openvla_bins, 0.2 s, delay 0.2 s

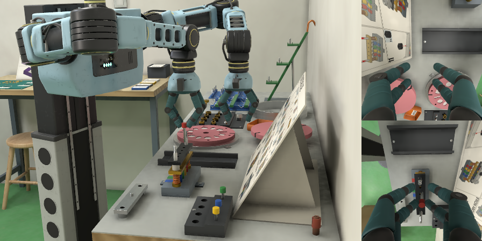R 13 2 1252, 4 97 24, 97 2 -23, 22, tips 19 -19 131, 19 19 131, -19 13 130, -19 -13 130. L 174 -15 1412, 4 97 25, -97 -2 22, 44, tips 18 30 131, 19 -30 131, -19 -30 131, -19 30 131. Base. Camera 1302, -4 -97 -25

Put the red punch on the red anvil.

128 128 128 129 127 127 51 128 128 128 128 128 128 128 128 128 128 128 128 128 128 128 128 128 128 100 128 128 128 128 128 128 128 128 128 128 128 128 128 128 128
